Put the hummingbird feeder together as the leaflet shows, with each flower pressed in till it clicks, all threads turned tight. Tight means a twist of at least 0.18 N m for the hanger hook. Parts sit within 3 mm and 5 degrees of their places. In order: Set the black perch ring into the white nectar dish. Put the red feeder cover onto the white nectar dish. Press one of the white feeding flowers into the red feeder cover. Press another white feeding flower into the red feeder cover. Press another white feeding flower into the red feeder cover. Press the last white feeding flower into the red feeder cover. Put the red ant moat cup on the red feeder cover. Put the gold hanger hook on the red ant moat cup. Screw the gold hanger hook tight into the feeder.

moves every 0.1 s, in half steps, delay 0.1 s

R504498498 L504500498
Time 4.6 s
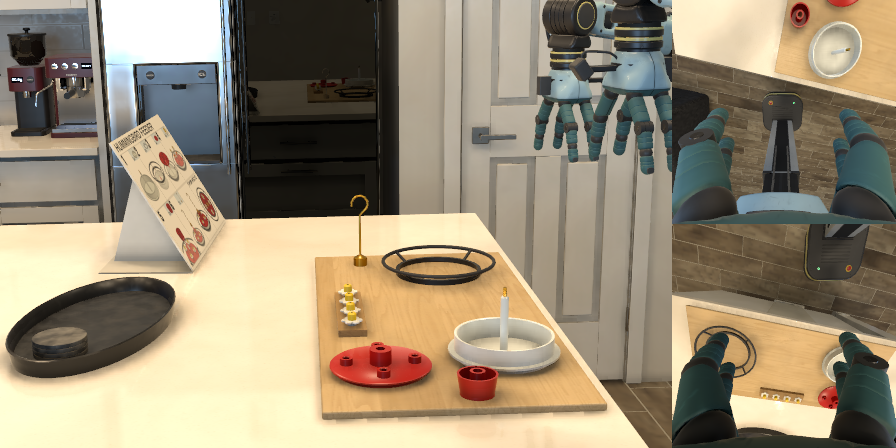C514 R595573668500600500526500403112t519434631i519566631m481566631r481434631e659531708 L595558566500600500474500597112t519566631i519434631m481434631r481566631e648516512

B502497498
B508491494
B517481489
B525472484
R491506509 B531464479
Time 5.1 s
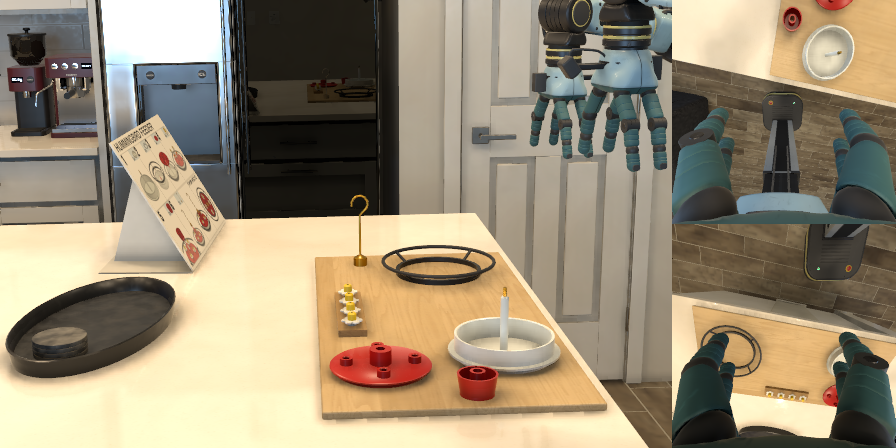C514 R593572673500600500524500403112t519434631i519566631m481566631r481434631e656532712 L590558571500600500476500597112t519566631i519434631m481434631r481566631e642517516

B536458475
B540453473
B542451471
L506496499 B542450471
B540452472
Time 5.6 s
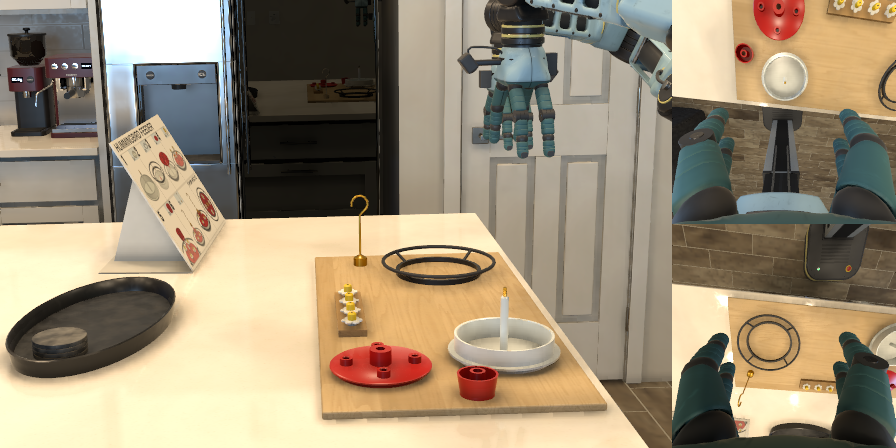C514 R574573703500600500514500401112t519434631i519566631m481566631r481434631e644532733 L561559602500600500486500599112t519566631i519434631m481434631r481566631e611517539

B537456474
B533462477
L507498493 B527470482
B519478487
B511487492
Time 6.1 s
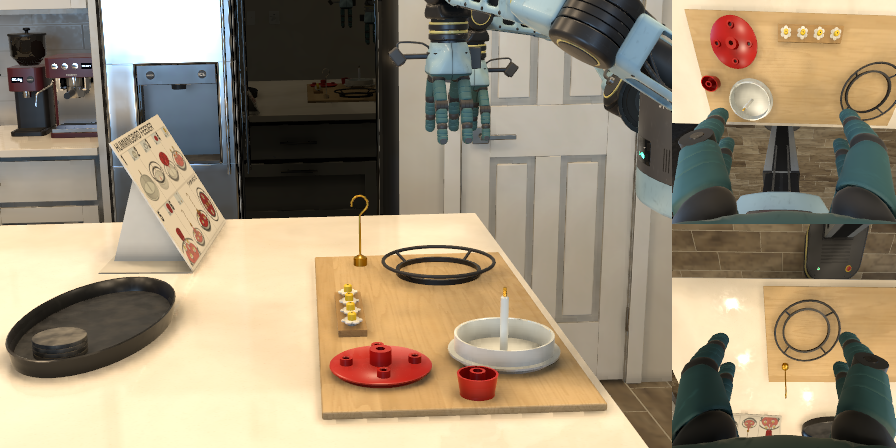C514 R562573730501600499506499400112t519434631i519566631m481566631r481434631e634531755 L540559631501600499495501600112t519566631i519434631m481434631r481566631e583516564

hold
hold
hold
hold
hold
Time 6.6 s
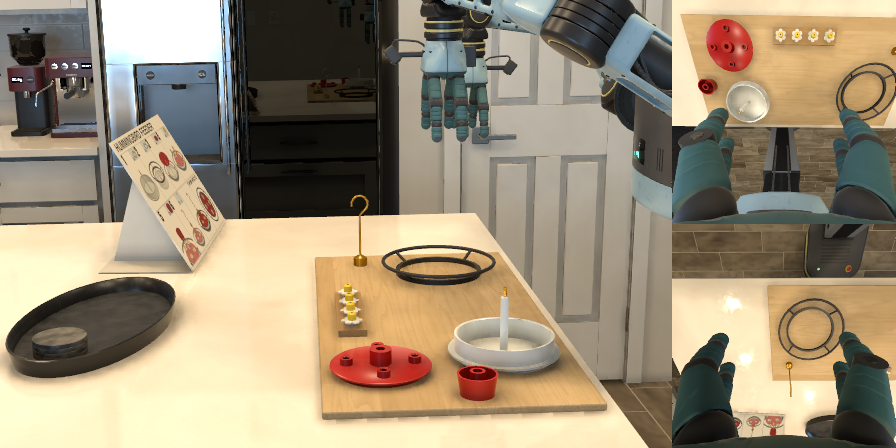C514 R562573731500600500505500400112t519434631i519566631m481566631r481434631e632531758 L540558632500600500495500600112t519566631i519434631m481434631r481566631e579516568

hold
hold
hold
hold
hold
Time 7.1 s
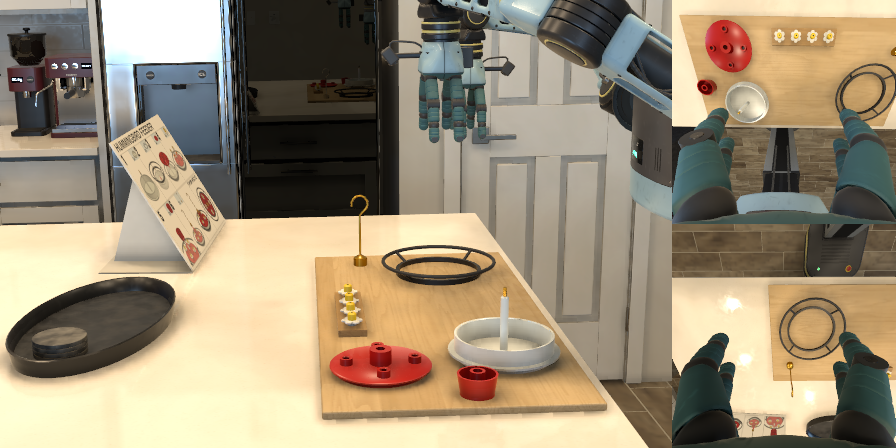C514 R561573732500600500505500400112t519434631i519566631m481566631r481434631e632531758 L539558633500600500495500600112t519566631i519434631m481434631r481566631e579516569

hold
hold
R497514500497500500500t500509500i500491500m500491500r500509500 L504512508503500500500t500490500i500510500m500510500r500490500
R492532501493500500500t500512500i500488500m500488500r500512500 L506530519504500501500t500488500i500512500m500512500r500488500
R481564506487500501500t500511500i500489500m500489500r500511500 L509560539509500501500t500489500i500512500m500512500r500488500
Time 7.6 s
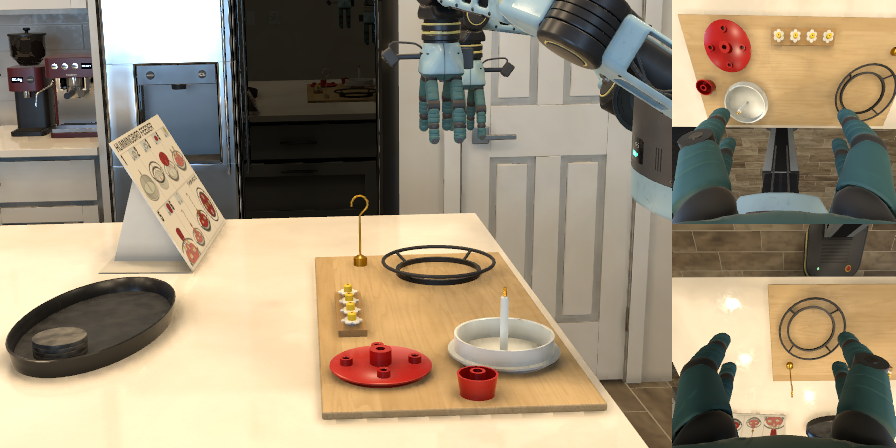C514 R561574732500600499505499400107t519439632i519562632m481562632r481438632e632532758 L539560634500600501495499600107t519561632i519438632m481438632r481562632e579517569

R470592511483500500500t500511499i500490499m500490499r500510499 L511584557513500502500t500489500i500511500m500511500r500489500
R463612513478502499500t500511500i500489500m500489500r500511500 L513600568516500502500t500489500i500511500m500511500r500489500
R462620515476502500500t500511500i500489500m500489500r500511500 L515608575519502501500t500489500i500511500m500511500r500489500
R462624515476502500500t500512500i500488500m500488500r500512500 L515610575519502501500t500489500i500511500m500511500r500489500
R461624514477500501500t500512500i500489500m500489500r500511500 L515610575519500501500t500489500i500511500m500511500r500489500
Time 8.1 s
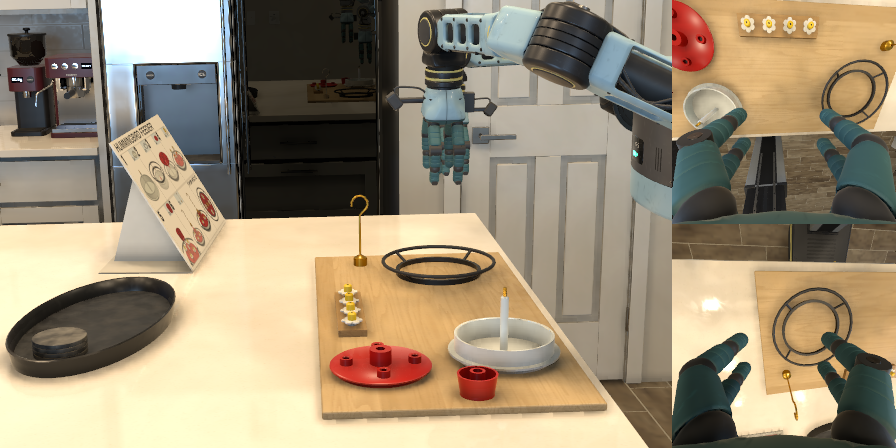C514 R553596735502599483504483401073t519456631i519545631m481546631r481455631e628540760 L541579648500599510496490599073t519544631i519455631m481455631r481545631e575524572

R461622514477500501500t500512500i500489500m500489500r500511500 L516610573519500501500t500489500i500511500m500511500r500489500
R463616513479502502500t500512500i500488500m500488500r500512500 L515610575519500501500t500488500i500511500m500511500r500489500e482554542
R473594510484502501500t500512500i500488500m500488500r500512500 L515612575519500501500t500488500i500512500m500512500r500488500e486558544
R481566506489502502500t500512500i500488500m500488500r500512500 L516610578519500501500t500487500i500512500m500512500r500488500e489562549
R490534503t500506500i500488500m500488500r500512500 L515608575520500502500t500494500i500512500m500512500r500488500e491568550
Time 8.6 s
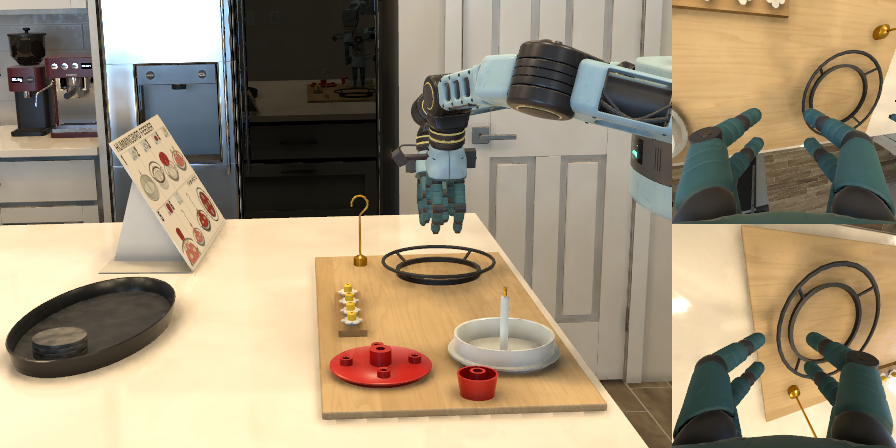C514 R545621738502595468503467405038t519475631i519529632m481529632r481471632e621555761 L544604665500597523496477597040t519526632i519470632m481470632r481530632e570536580

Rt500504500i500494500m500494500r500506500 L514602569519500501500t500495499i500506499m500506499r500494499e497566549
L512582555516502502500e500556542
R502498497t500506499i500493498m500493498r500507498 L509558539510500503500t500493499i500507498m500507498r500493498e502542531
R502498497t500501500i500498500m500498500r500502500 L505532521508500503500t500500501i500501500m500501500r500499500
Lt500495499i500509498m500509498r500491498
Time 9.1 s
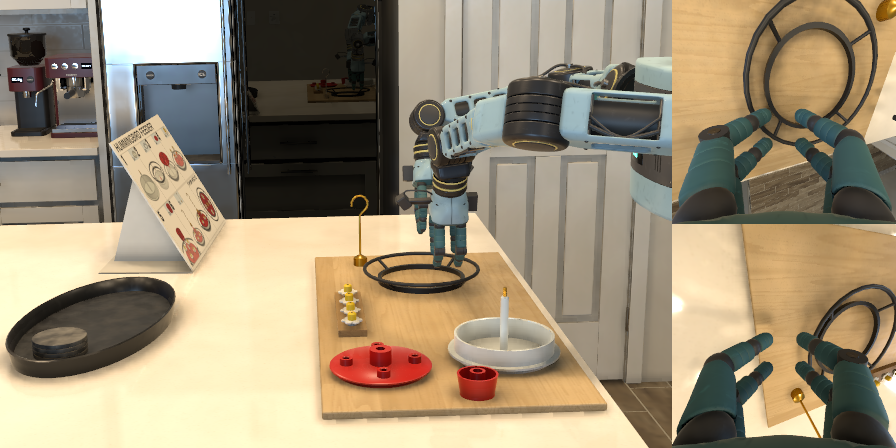C514 R544624738501594466503466406020t519482631i519519631m481519631r481481631e619559761 L546623678499594533497467594020t519517631i519481630m481481630r481520630e570548590

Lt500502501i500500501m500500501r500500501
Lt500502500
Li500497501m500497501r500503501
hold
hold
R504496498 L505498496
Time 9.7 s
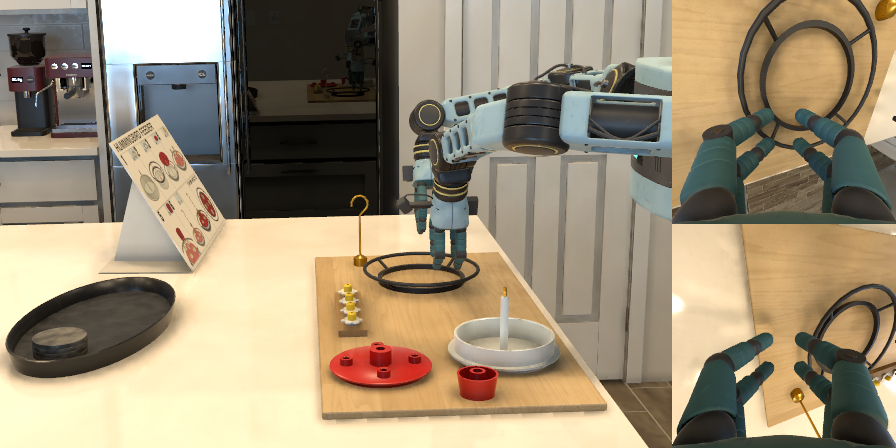C514 R544624738501594466503466406022t519481631i519519631m481519631r481481631e619559761 L546624679499594534497466594022t519519631i519481631m481481631r481519631e570550590

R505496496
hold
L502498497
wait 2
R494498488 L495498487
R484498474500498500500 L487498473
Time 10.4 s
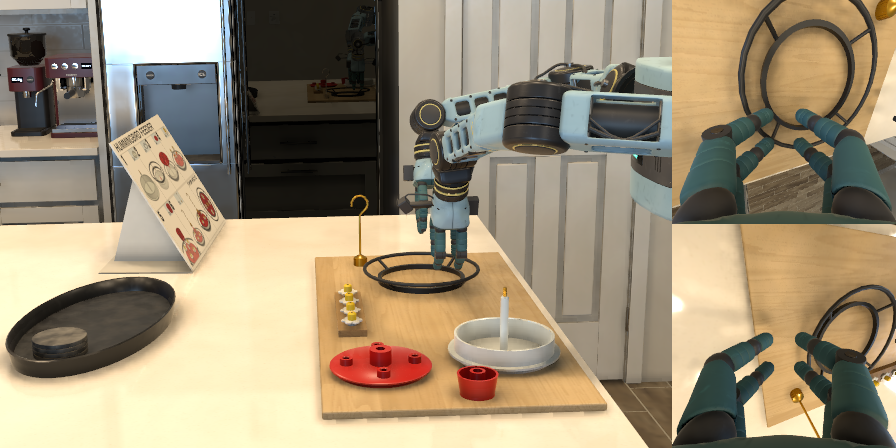C514 R544623738501594466503466406022t519481631i519519631m481519631r481481631e620558761 L546623679499594534497466594022t519519631i519481631m481481631r481519631e569549590

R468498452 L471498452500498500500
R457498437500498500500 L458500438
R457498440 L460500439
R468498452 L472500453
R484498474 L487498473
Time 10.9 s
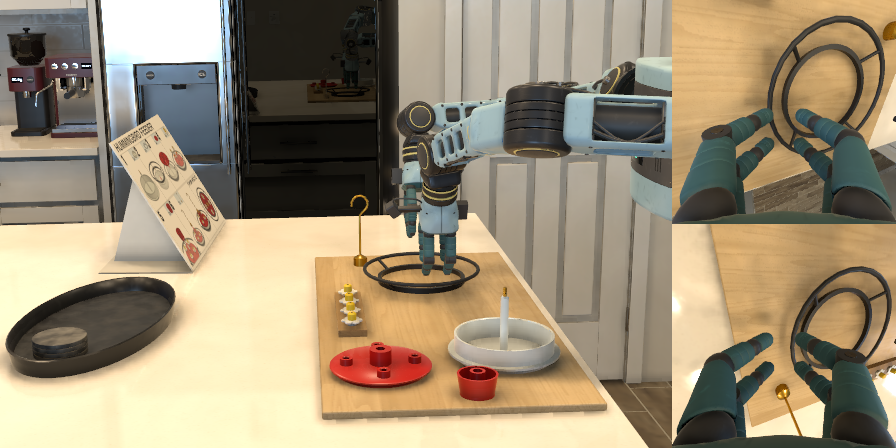C514 R537623729502594466504466406022t519481631i519519631m481519631r481481631e613569758 L540624670499594534496466594022t519519631i519481631m481481631r481519631e568550582

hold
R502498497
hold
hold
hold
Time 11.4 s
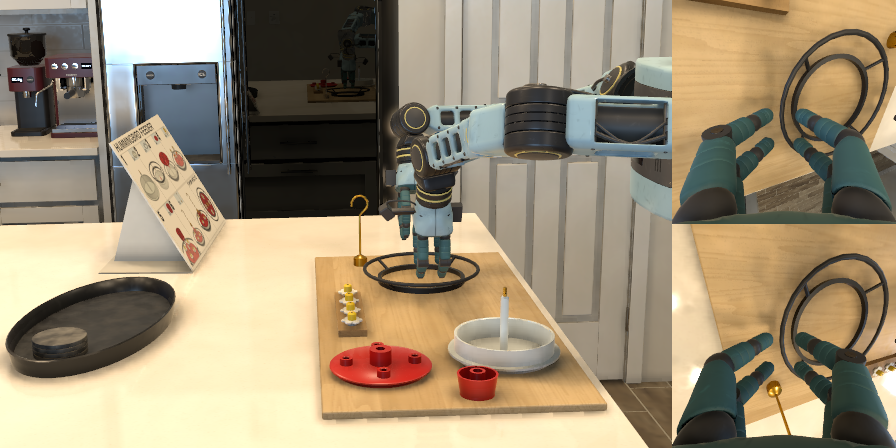C514 R535623726502594466504466406022t519481631i519519631m481519631r481481631e610572756 L538623667499594534496466594022t519519631i519481631m481481631r481519631e568550580

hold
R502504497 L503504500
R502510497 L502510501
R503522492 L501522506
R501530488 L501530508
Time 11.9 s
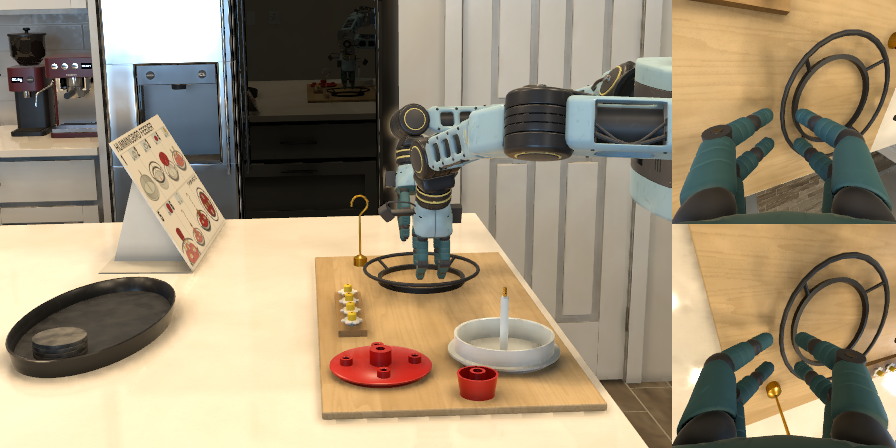C514 R535624725502594466504466406022t519481631i519519631m481519631r481481631e610572756 L538624667499594534496466594022t519519631i519481631m481481631r481519631e568550580

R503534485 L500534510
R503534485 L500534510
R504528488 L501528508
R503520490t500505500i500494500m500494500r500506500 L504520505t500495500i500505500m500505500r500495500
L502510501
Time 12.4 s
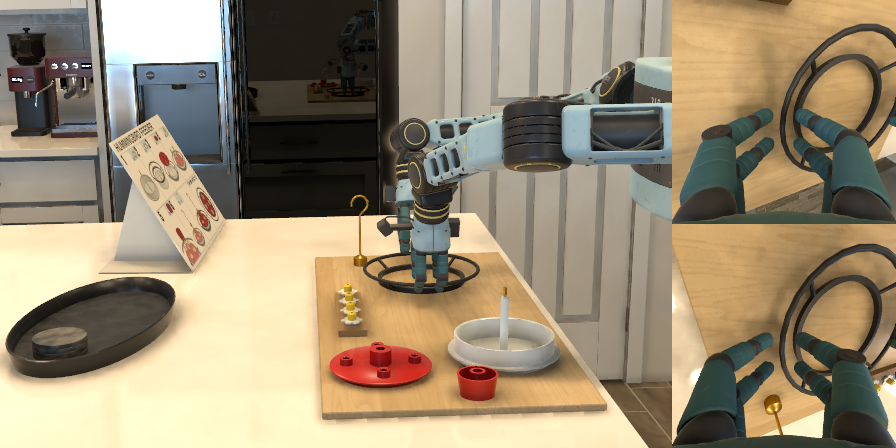C514 R535631723502594466504466406022t519481631i519519631m481519631r481481631e610575755 L537631669499594534496466594022t519519631i519481631m481481631r481519631e568555584

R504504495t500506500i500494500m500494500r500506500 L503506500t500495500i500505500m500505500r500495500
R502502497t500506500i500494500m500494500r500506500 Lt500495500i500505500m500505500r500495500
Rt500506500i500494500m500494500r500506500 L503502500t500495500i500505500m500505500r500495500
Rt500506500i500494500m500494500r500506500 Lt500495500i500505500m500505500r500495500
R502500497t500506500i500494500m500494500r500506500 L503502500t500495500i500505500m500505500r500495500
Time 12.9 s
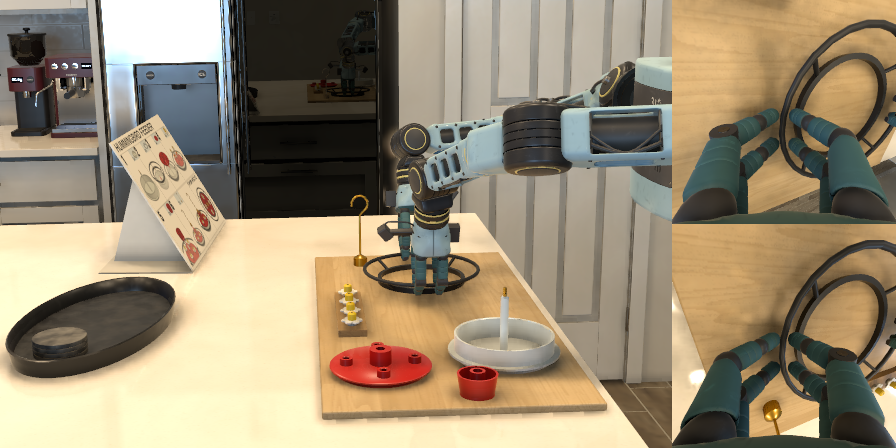C514 R535633722502594466504466406007t519489631i519512632m481512632r481488632e610576755 L537633670499594534496466594010t519513631i519487631m481487631r481513631e568556585

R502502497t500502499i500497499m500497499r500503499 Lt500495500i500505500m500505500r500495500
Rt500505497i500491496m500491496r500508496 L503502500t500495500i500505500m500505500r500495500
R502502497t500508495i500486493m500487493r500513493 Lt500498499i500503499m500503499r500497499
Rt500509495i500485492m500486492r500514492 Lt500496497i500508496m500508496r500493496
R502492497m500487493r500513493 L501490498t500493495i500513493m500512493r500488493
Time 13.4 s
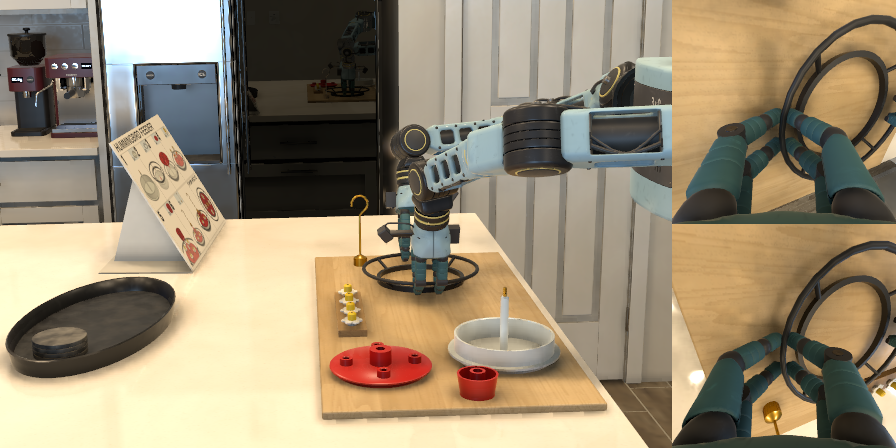C514 R535634722502594466504466406000t519492631i519509631m481508631r481492631e609576755 L537634670499594534496466594000t519506631i519492632m481493632r481507631e569557585

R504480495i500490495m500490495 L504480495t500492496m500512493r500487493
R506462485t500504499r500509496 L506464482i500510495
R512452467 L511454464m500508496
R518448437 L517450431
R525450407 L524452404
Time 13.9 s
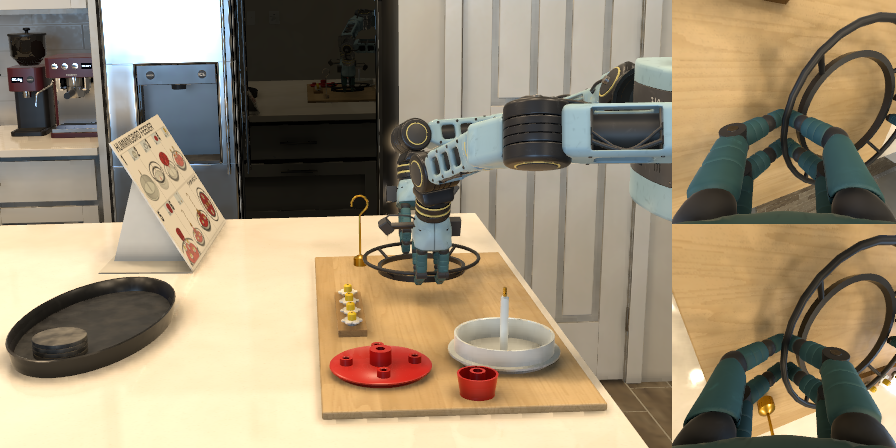C514 R535629719501594466504466406000t519498628i519503629m481506630r481495629e610575755 L538629668498594534496466594000t519505630i519497629m481497629r481505630e568553582

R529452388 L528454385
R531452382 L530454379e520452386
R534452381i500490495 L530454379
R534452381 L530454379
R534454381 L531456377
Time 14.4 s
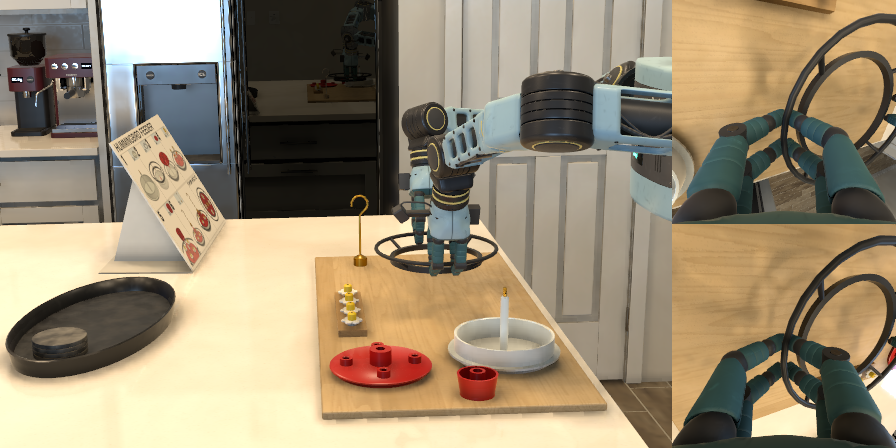C514 R541619697501594466504466406000t519497629i519504629m481506630r481495630e606576753 L543619645498594535496465594000t519505630i519497629m481497629r481505630e571543558

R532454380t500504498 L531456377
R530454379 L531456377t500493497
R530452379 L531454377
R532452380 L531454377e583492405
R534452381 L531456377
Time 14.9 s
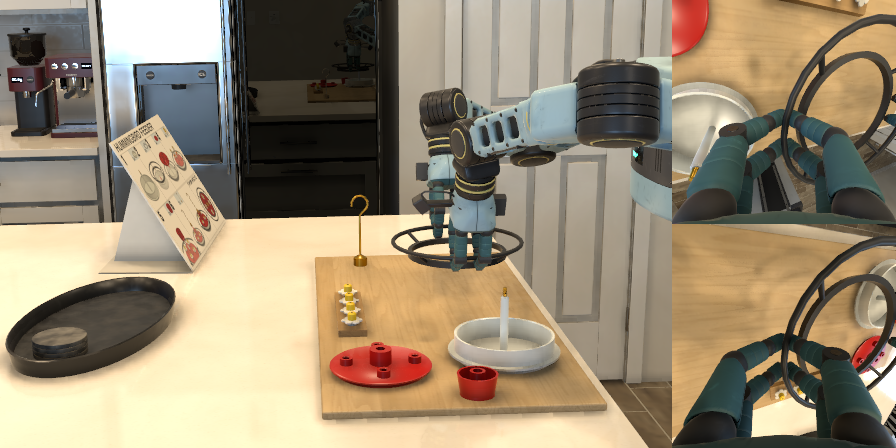C514 R547609671501594466504466406000t519497629i519504630m481506630r481495630e594583744 L549609619498594535496465594000t519505630i519497629m481497629r481505630e584539534

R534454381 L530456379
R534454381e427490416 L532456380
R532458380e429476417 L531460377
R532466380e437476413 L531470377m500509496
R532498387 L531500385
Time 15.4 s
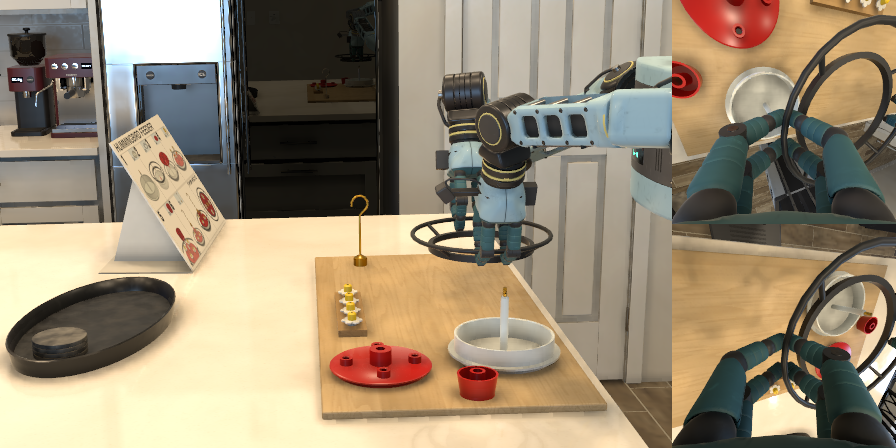C514 R554600645501594466504466406000t519497629i519505630m481506630r481495630e578583726 L556600593498594535496465594000t519505630i519497629m481497629r481505630e606541515

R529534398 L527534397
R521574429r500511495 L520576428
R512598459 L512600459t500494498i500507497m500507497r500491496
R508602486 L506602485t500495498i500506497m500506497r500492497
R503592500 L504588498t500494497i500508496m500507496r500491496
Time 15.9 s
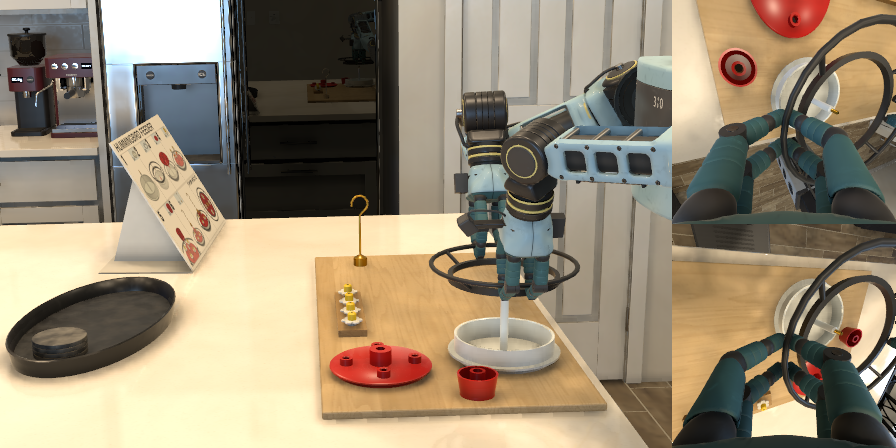C514 R559608624502594467504467406000t519495630i519506630m481506630r481495630e573586712 L561609573499594535496465593000t519505630i519496629m481497629r481505630e622550508

R503568502 L504564501t500493497i500510495m500509496r500489495
R503544502t500504499i500491496m500492497r500508497 L504542501t500492496m500510495r500488494
R503522502t500499500i500497498m500498499r500502499 L503520500499500502500
Li500511494
Ri500497498r500501499 Lt500493497i500509495m500508496r500490495
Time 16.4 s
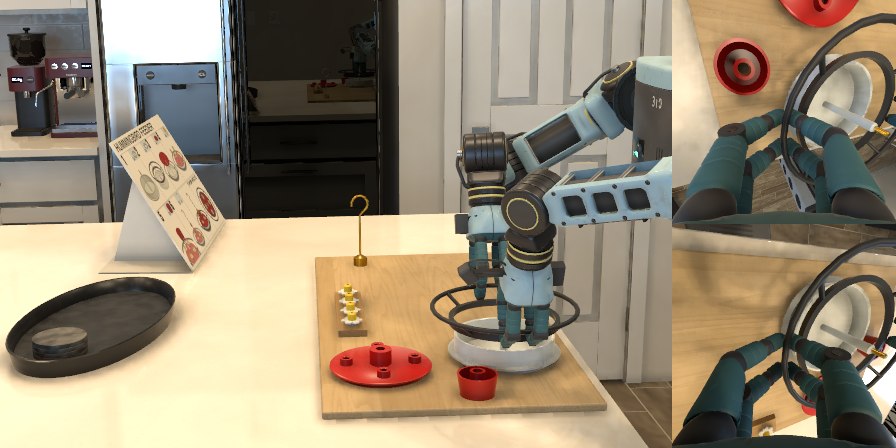C514 R559623624502594466504466406000t519495630i519507631m481507631r481495630e577591714 L561623572499594535496465594000t519506631i519495630m481496629r481505630e621552508

Rr500502499 Lt500496499i500505498m500504499r500494498
R502498501t500501500 Lt500497499i500504498m500502499r500496498
hold
Lt500496498i500505498m500504498
L502498504
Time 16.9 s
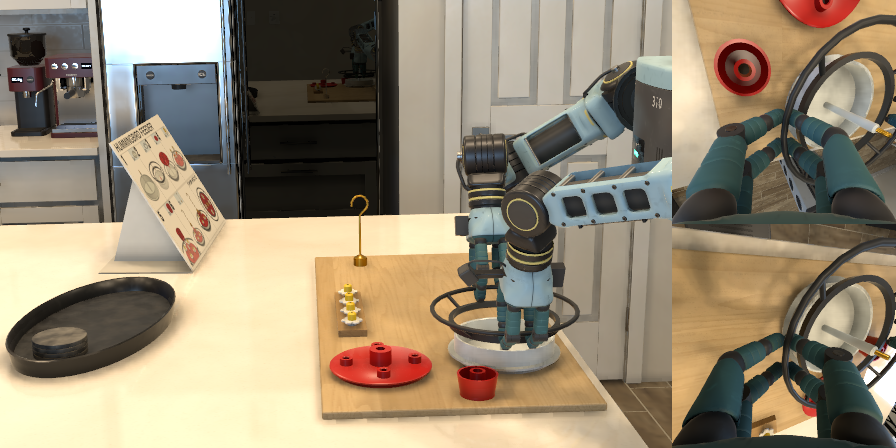C514 R559623624502594466504466406000t519493630i519507630m481507630r481494630e578591714 L561623572498594534496466594000t519506631i519494630m481495630r481507631e621552508

R502500504i500496499 L501498506r500494497
Rt500502500 Li500506498r500493497
Lt500495498i500507497m500506497
R500498503t500502499 Lt500494498i500508497m500508497r500491497
Lr500492497
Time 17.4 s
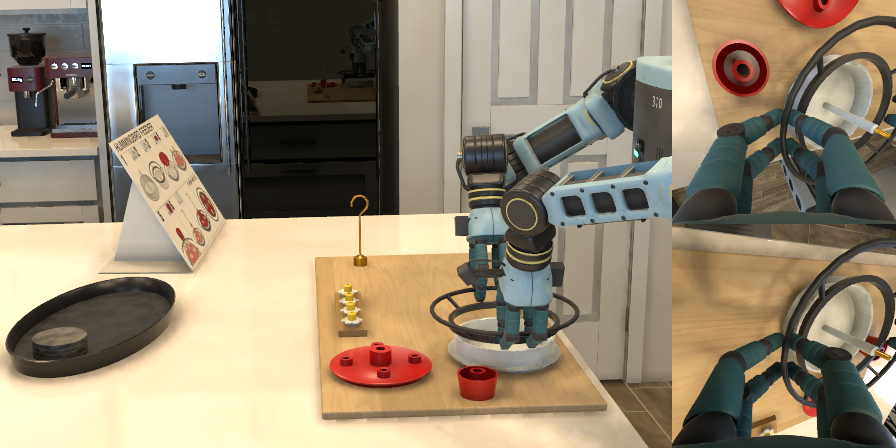C514 R559623624501594466504466406000t519494631i519507631m481507630r481494630e578591714 L561623573498594534496466594000t519506631i519494630m481495630r481506630e620552509

Lt500494497i500509496r500492496
R503500502r500503499 L503500502m500507497r500492496
R502504504 L505504504500498500500
R502512504500498500500 L506510505t500495498i500507497m500505497r500494497
R501518506m500496498 L506516505500498500500t500496499i500506498m500504498r500495498
R501520506500498500500 L506520505500498500500
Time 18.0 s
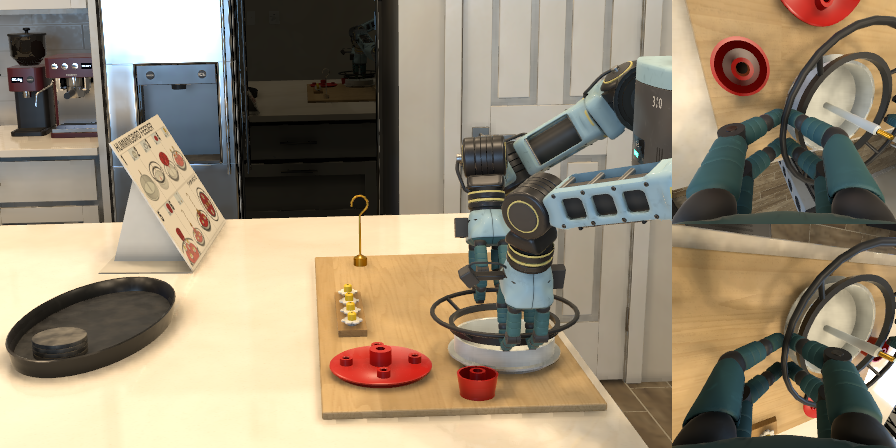C514 R559624624502594466505466406000t519494630i519507631m481507630r481494630e578592714 L561624573498594534495466594000t519506631i519494630m481495630r481505630e620552508

R501522506 L505524504i500505498r500495498
R502524504m500496499 L503524502
R503526502 L502526501
R503524502 L502524501
R502518501 L502518501
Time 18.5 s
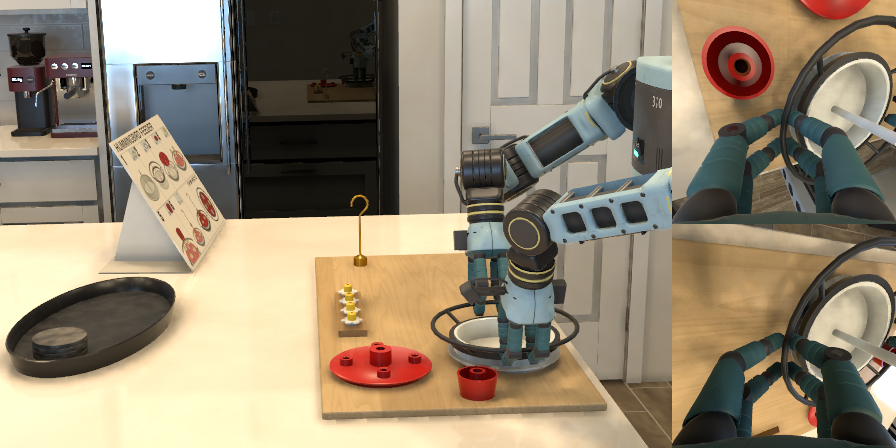C514 R559630625502594466505466406000t519494630i519507631m481507631r481494630e579593715 L561630573498594534495465594000t519505631i519495631m481495630r481506631e619553509

R500512503 L503512502t500496498m500505498
Li500506497r500494497
Lm500506498
Lt500496498r500493497
hold
Lt500495498i500506497m500507497
Rt500501500i500497499m500497499r500502500 Lt500498499i500502499m500503498r500496498
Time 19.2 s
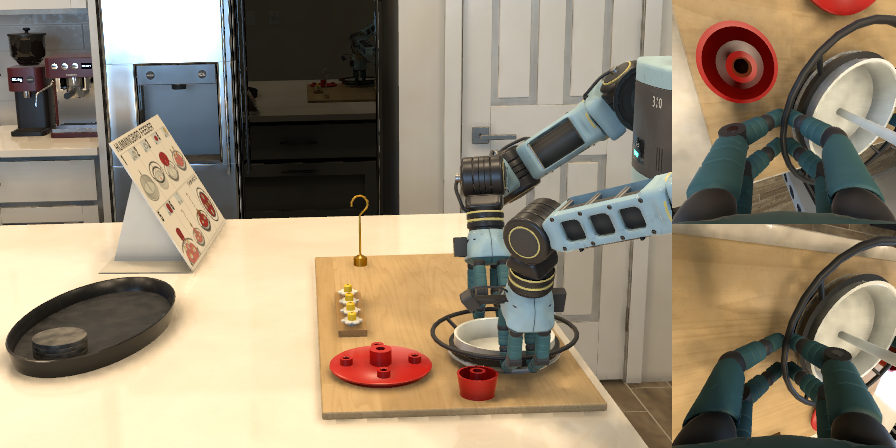C514 R558632625502594466505466406000t519494630i519507631m481507631r481494630e580594715 L562632573498594534495465594000t519505631i519495630m481494631r481506631e618554509

R503498502t500496500i500502499m500503499r500497500 Lt500501500i500498501m500499500r500501500
Rt500490501i500509500m500509500r500491501 Lt500513500i500487501m500488500r500512500
Rt500489500i500511500m500510500r500489500 L502498501t500512500
Rt500492501r500491501
hold
hold
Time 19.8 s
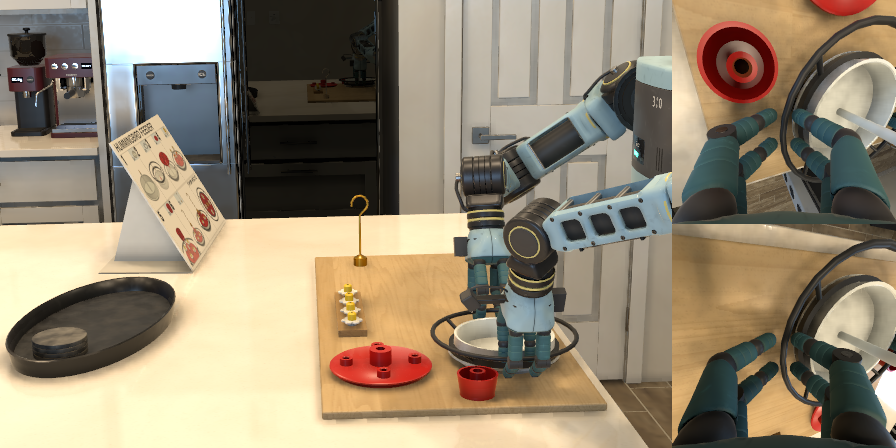C514 R559632625502594466505466406016t519483631i519516631m481516631r481485631e580594715 L562632573498594534495465594016t519517631i519484631m481484631r481516631e618554509

Rm500501500
R502498501r500499500
L502496501
R500496503 L502494501
R502496504
R502492504 L503490500
R503488507 L502484497
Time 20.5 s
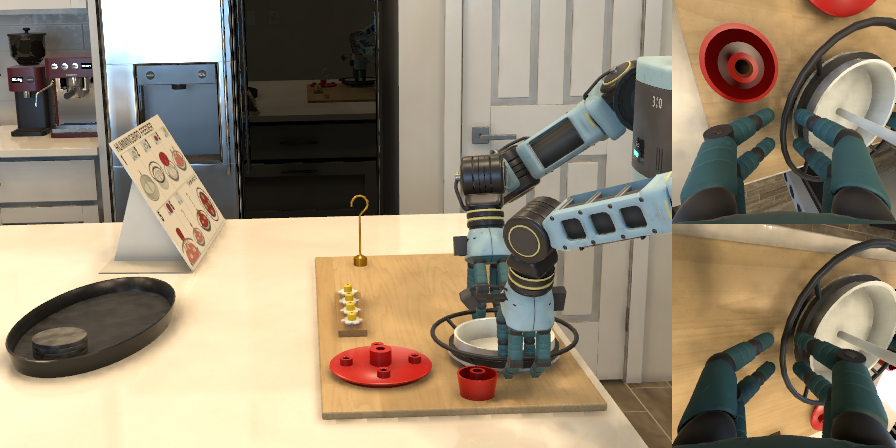C514 R558631625502594466505466406020t519482631i519518631m481518631r481482631e580594715 L561631573498594534495466594019t519518631i519482631m481482631r481518631e619554509

R502472511 L503464492
R501450516 L503436490
R499430532504498501500t500499500i500501500m500501500r500499500 L488414496496500499500t500505500i500495500m500495500r500505500
R496420556516498502500 L459406510490500500500
R493418581526500501500 L430408526484500498500
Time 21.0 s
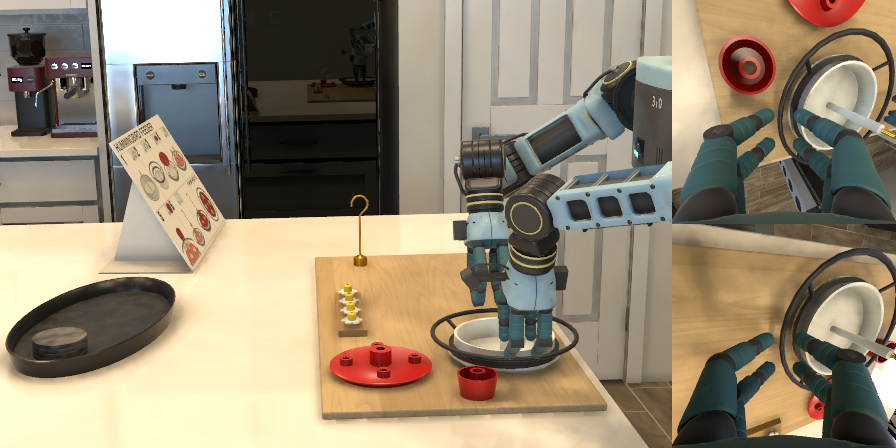C514 R558624627502594467505467406020t519482631i519518631m481518631r481482631e579591717 L561622571498594534494466594021t519519631i519482631m481482631r481519631e622553508

R490420596534500500500m500501500e473430527 L408414535481500499500
R488424602538500502500e472406536 L398418540478500499500e386440559
R489426601539500501500e475386541 L396420541478500499500e391438572
R493444586533500502500e485398538 L398420540477500501500
R497474562523500499500e496432529 L399420538477500501500
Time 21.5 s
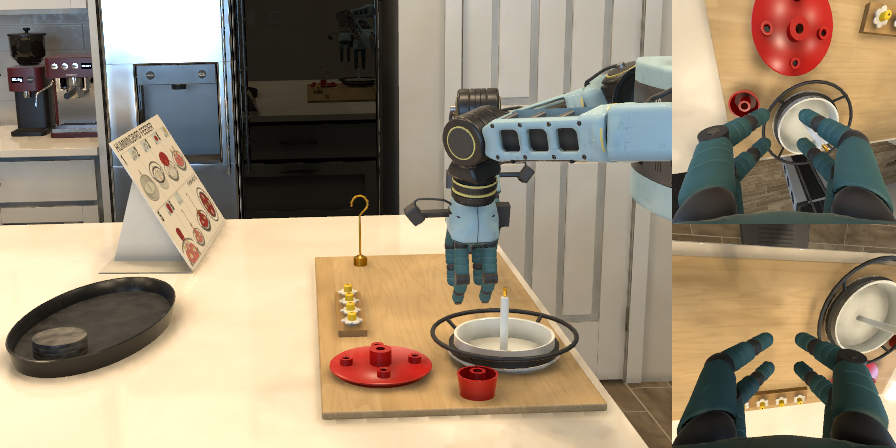C514 R556607647500599489506489401022t519481631i519519631m481519631r481481631e573575724 L542603577499598521494480598029t519523631i519477631m481477631r481523631e601542518

R499500536513500499500e501464516 L396424539477500501500
Re501486506 L393428539477500501500
R501504506 L408466535480500500500
L434530527484500501500
L463588513
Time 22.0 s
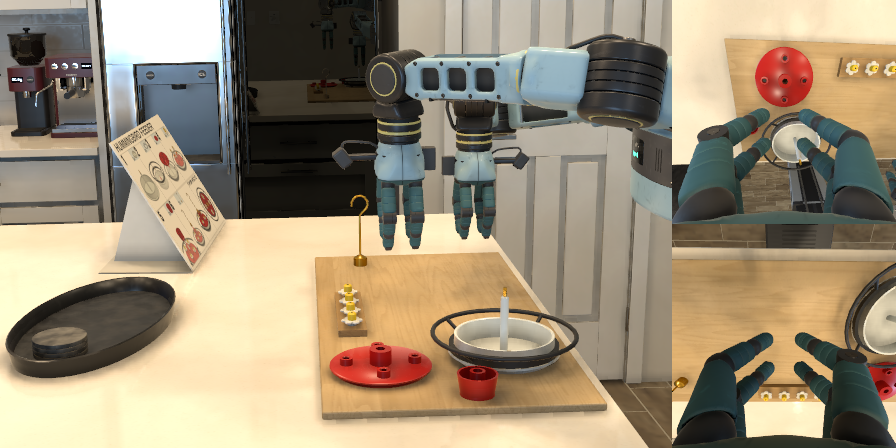C514 R555604656500600500506500400022t519481631i519519631m481519631r481481631e573566728 L519588585501600504494496600029t519523631i519477631m481477631r481523631e582532540

L485622504
L498632496
L502634497
L502618497
L504590498
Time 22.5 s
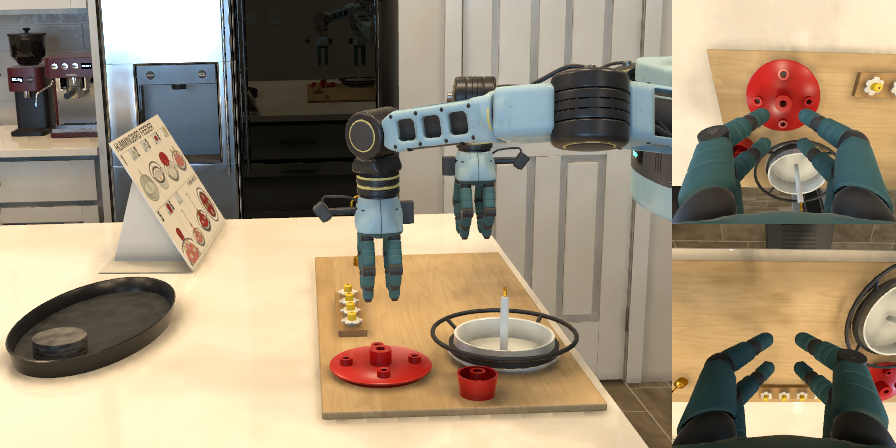C514 R555604656500600500506500400022t519481631i519519631m481519631r481481631e573566728 L513611587501600500494500600029t519523631i519477631m481477631r481523631e576542545

L504556498
L504528498
hold
hold
hold
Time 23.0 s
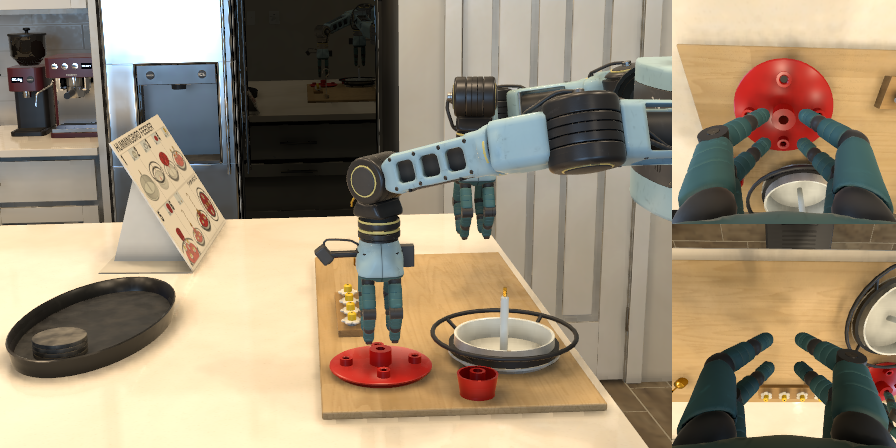C514 R555604656500600500506500400022t519481631i519519631m481519631r481481631e573566728 L514624587500600500494500600029t519523631i519477631m481477631r481523631e575548545

hold
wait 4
L503506500
L503514500
L503526500
L503532500
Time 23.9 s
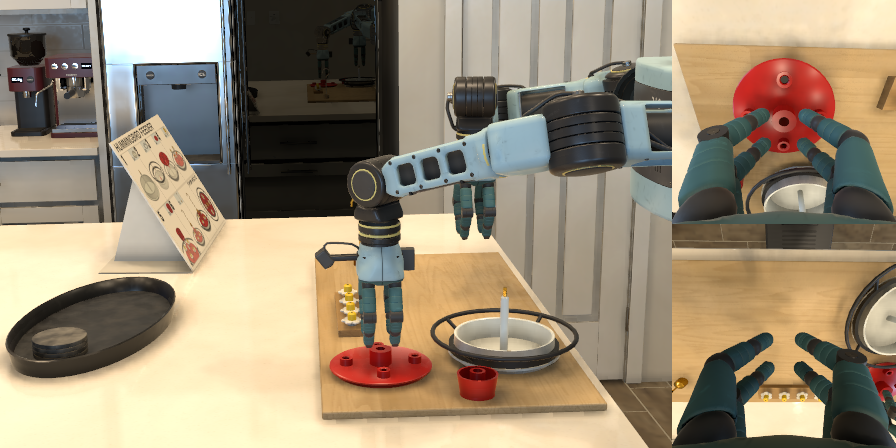C514 R555604656500600500506500400022t519481631i519519631m481519631r481481631e573566728 L514626587500600500494500600029t519523631i519477631m481477631r481523631e575548545

L503532500
L503524500t500496500i500505500m500505500r500495500
L503516500
Lt500496500i500505500r500495500
L503502500t500496500i500505500m500505500r500495500
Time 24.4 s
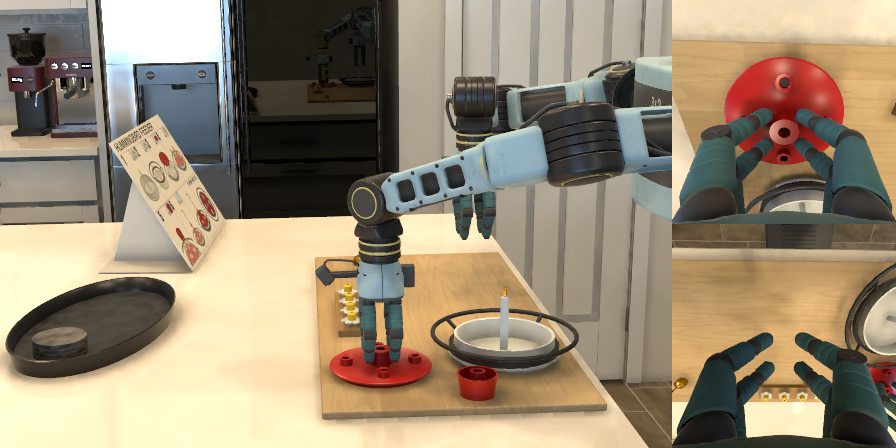C514 R555604656500600500506500400022t519481631i519519631m481519631r481481631e573566728 L514632587500600500494500600022t519520631i519481631m481481631r481519631e574551546

L503500500t500496500i500505500m500505500r500495500
L503502500t500496500i500505500r500495500
Lt500496500i500505500m500505500r500495500
L503502500t500496500i500505500m500505500r500495500
L503502500t500500501i500503500r500500499
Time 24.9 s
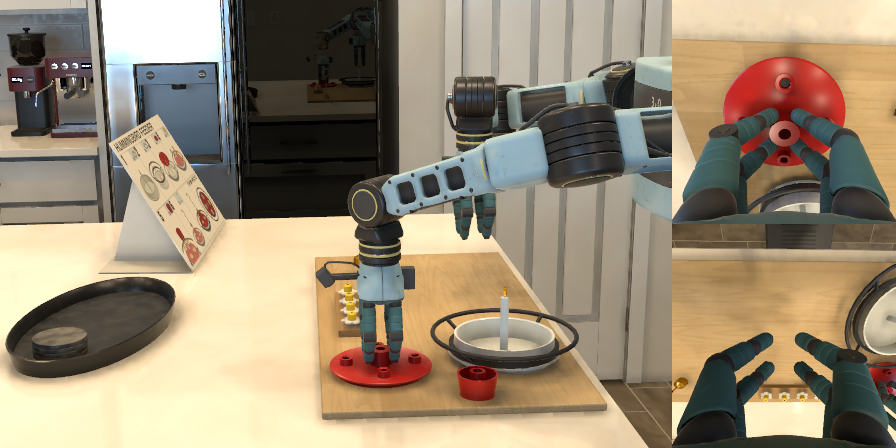C514 R555604656500600500506500400022t519481631i519519631m481519631r481481631e573566728 L514632587500600500494500600011t519514631i519487631m481487631r481514631e574552546

Lt500499500i500503499m500502499r500497499
Lt500495498i500508496m500507497r500492497
L502496497t500491496i500513494m500511495r500486495
L500486493t500490495i500514493m500513494r500485493
L498472489t500491496i500514494r500486494e500484500
L498458486
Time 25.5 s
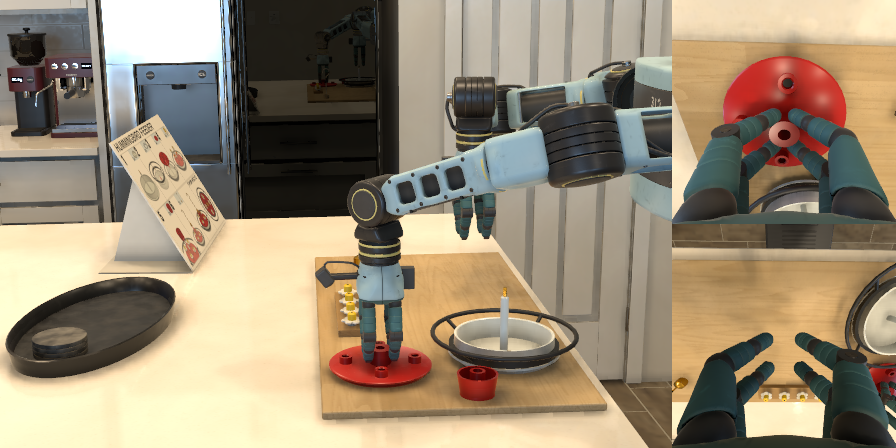C514 R555605656500600500506500400022t519481631i519519631m481519631r481481631e573566728 L513631586500600500494500600005t519511630i519490630m481490630r481510630e574552546

L500436490t499494498
L508416496
L531404508
L559406518
L589420527
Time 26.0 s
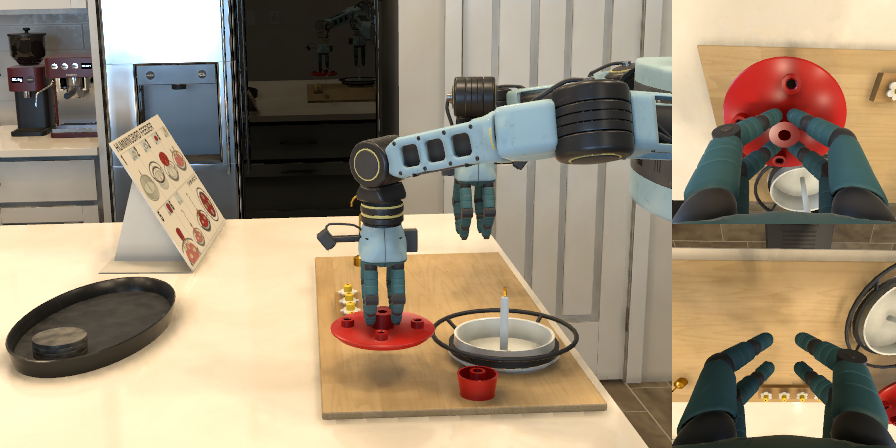C514 R555605656500600500506500400022t519481631i519519631m481519631r481481631e573566728 L516616585500600500494500600004t519511630i519490630m481491630r481510630e577544543

L610436532
L620446535e538460464
L622450536
L624450537500502497500
L621456538
